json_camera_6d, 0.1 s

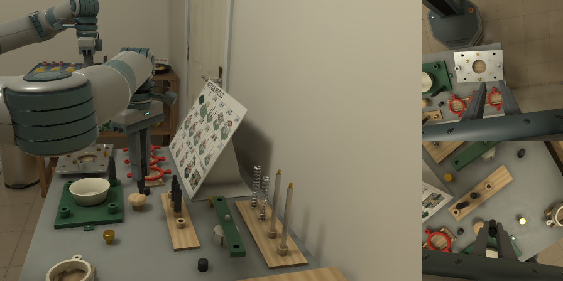R -170 77 887, -3 94 35, -52 29 -81, 18. L -401 -176 1228, -4 94 35, -24 -35 91, 31. Base. Camera 1326, 4 -94 -35
{"right": {"position": [-0.170, 0.077, 0.887], "rotation": [0.856, 0.204, -0.476, -0.517, 0.287, -0.806], "gripper": 0.018}, "left": {"position": [-0.401, -0.176, 1.228], "rotation": [-0.970, 0.045, -0.240, -0.240, -0.349, 0.906], "gripper": 0.031}, "base": [0.000, 0.000, 0.000]}

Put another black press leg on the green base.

{"right": {"position": [-0.228, 0.079, 0.904], "rotation": [0.855, 0.213, -0.472, -0.517, 0.278, -0.810], "gripper": 0.009}, "left": {"position": [-0.401, -0.176, 1.229], "rotation": [-0.970, 0.046, -0.240, -0.240, -0.348, 0.906], "gripper": 0.031}, "base": [0.000, 0.000, 0.000]}
